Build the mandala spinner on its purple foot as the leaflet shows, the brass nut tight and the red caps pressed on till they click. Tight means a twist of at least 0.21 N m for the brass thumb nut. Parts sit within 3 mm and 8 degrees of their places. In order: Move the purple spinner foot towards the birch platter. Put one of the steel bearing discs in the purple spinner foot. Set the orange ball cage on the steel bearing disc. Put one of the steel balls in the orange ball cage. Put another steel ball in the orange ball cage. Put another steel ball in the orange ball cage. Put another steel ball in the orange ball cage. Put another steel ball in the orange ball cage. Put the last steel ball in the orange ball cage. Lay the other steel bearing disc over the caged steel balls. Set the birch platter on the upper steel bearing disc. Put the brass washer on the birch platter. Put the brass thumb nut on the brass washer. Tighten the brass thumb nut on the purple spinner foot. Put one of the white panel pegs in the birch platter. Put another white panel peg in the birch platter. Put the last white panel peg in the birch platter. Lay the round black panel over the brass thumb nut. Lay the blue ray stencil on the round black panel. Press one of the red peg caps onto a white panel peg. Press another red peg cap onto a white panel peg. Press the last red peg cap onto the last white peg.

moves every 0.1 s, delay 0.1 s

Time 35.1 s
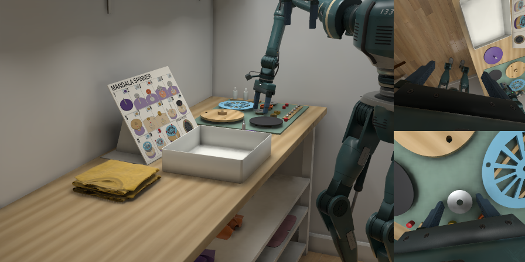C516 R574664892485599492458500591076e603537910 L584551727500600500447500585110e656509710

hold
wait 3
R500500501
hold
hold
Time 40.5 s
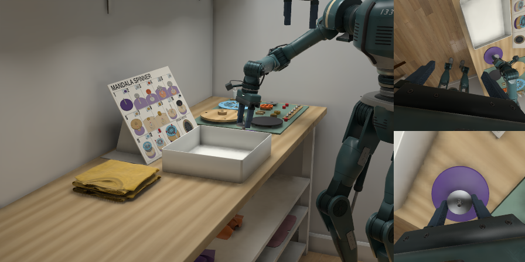C516 R548655801484598493458500591056e587601873 L584551727500600500447500585110e656509710

R500515500
R500515501
R500514501
R500511500
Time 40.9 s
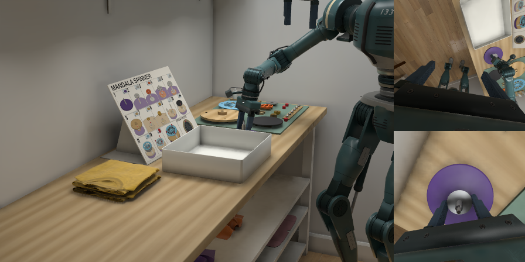C516 R548662801484598493457500590056e589603873 L584551727500600500447500585110e656509710

R501506500
hold
hold
R500502501501500500512
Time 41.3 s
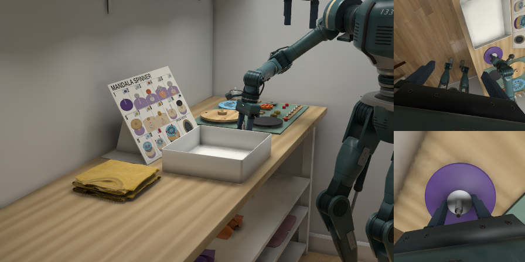C516 R548664801484598492458500591056e589604873 L584551727500600500447500585110e656509710

hold
hold
hold
hold
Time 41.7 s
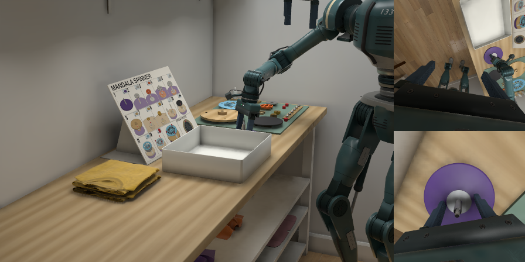C516 R548664801484598493458500591067e589604873 L584551727500600500447500585110e656509710

R501502499
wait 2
R501488499
R501474500
R501466506500501500500
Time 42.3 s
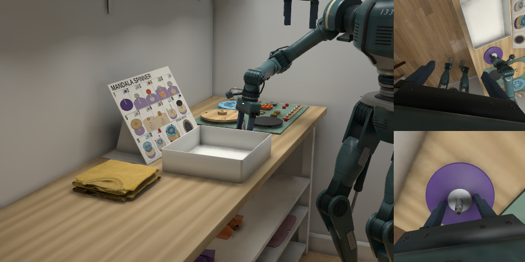C516 R548662801484599493457500590068e589603873 L584551727500600500447500585110e656509710

R504471515
R509479530500502500500
R513487545500503500500
R516494553500504500500
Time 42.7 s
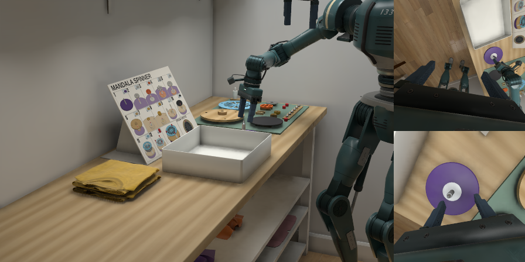C516 R551650810484598493460500592068e588598881 L584551727500600500447500585110e656509710

R516498554500504500500
R516500554500503500500
R516500554500503500500
R516500554500504500500
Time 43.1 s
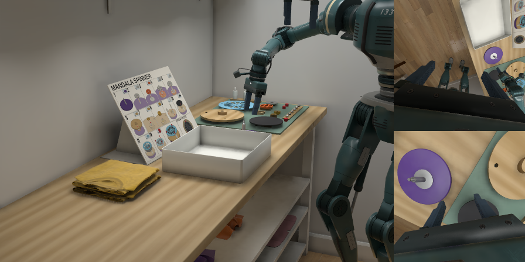C516 R558649833483598494465500594068e596583902 L584551727500600500447500585110e656509710

R516501554500503500500
R516501554500503500500
R516501554500503500500
R515501554500503500500e507443494
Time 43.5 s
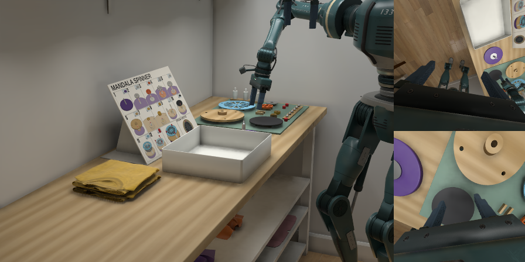C516 R564649854483598494469500595068e601551911 L584551727500600500447500585110e656509710

R515501554500503500500
R516501555500504500500
R517501555501504500500
R516502554501503500500
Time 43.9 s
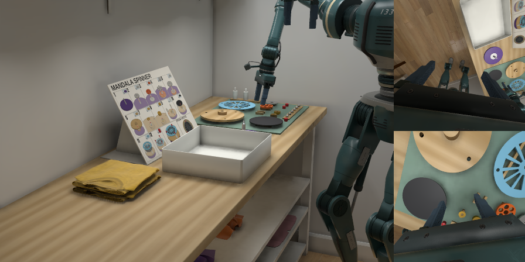C516 R572650880483598495476500597068e604530908 L584551727500600500447500585110e656509710

R516502554500503500500
R517503555500503499500
R516504552500503499500
R512505542500503500500
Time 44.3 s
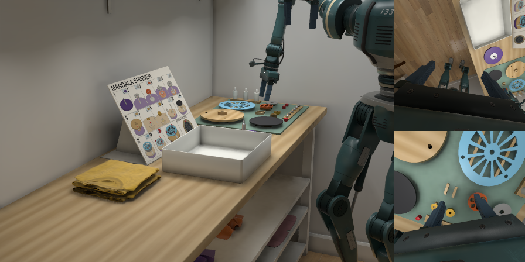C516 R579651903483599496480500598068e605523906 L584551727500600500447500585110e656509710

R509505530
R505504515
R502501505
R500500500
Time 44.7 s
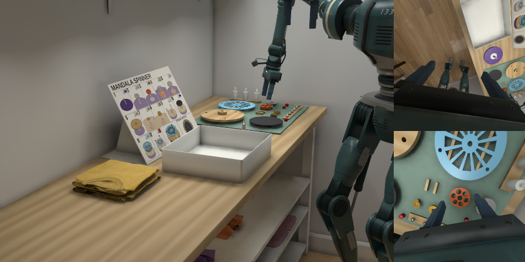C516 R582652914483598496482501598068e604524906 L584551727500600500447500585110e656509710

hold
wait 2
R500501499
hold
hold
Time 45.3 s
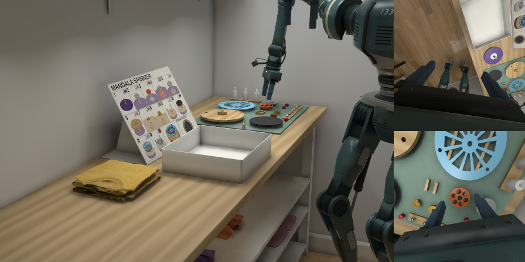C516 R582652914483598497482500598068e604524906 L584551727500600500447500585110e656509710

hold
R500500500500500500508
hold
hold
hold
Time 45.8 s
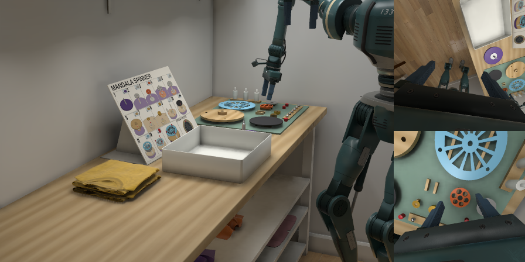C516 R582653913483598497482500598076e604525906 L584551727500600500447500585110e656509710

R499504500
R499512499
R500518499501500500500
R500520500
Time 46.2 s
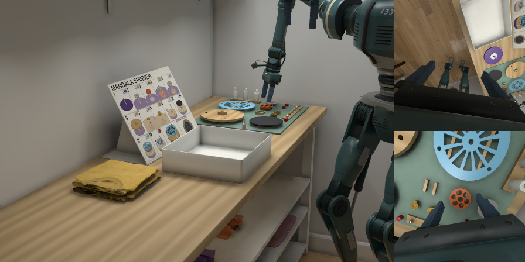C516 R582656913483598497482500598076e604527907 L584551727500600500447500585110e656509710

R500518501
R500515501
R500510500
hold
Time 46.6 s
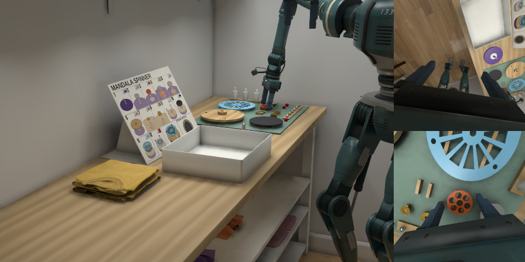C516 R582663913483598497482500598076e607535912 L584551727500600500447500585110e656509710

hold
hold
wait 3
R500500501
hold
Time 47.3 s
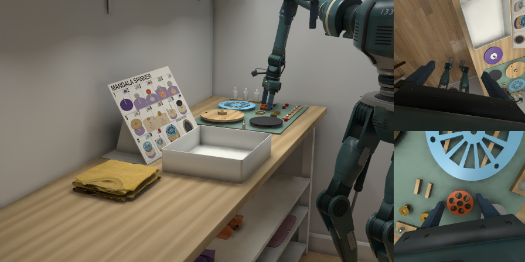C516 R582664913483598497482500598076e608536913 L584551727500600500447500585110e656509710

hold
R500500500
hold
R500500500500500500460
R500500500500500500460
R500500500500500500460
R500500500500500500460
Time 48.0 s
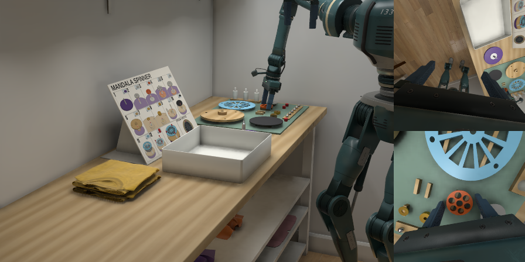C516 R582664913483598497482500598067e607536913 L584551727500600500447500585110e656509710

R500500500500500500460
R500500500500500500490
R500500500500500500490
R500500500500500500490
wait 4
R500488498
